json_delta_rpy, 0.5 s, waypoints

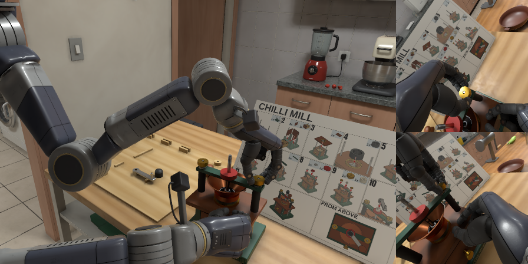R 512 -36 988, 44 80 -41, 88 -48 1, 0, tips 19 34 124, 17 55 124, 6 44 73, -10 40 64, -21 40 58. L 570 -30 1065, 0 -1 -100, -100 -1 0, 18, tips 16 -30 124, 24 -63 125, 6 -63 124, -10 -40 59, -21 -40 54. Base. Camera 270 -473 1392, 31 86 -40, 94 -33 3

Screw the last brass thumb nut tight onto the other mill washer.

{"right": {"position": {"x": 0.0, "y": 1.4, "z": -10.1}, "rotation": {"roll": -0.7, "pitch": 1.1, "yaw": 0.4}, "grip": 0.03, "thumb": {"thumb_x": -3.1, "thumb_y": -1.2, "thumb_z": 0.2}, "index": {"index_x": -1.9, "index_y": 5.1, "index_z": 1.6}, "middle": {"middle_x": 0.0, "middle_y": 0.0, "middle_z": 0.1}, "ring": {"ring_x": -0.1, "ring_y": 0.5, "ring_z": -0.4}, "little": {"little_x": 0.2, "little_y": 0.0, "little_z": 0.1}}, "left": {"position": {"x": 2.3, "y": 0.2, "z": -0.8}, "rotation": {"roll": 0.1, "pitch": -0.5, "yaw": -62.0}, "grip": 0.03, "thumb": {"thumb_x": -1.3, "thumb_y": -9.6, "thumb_z": -2.9}, "index": {"index_x": -0.6, "index_y": 3.9, "index_z": -1.1}, "middle": {"middle_x": -0.1, "middle_y": 1.8, "middle_z": -1.1}, "ring": {"ring_x": 0.0, "ring_y": -1.5, "ring_z": -2.8}, "little": {"little_x": 0.4, "little_y": -0.2, "little_z": -1.4}}}
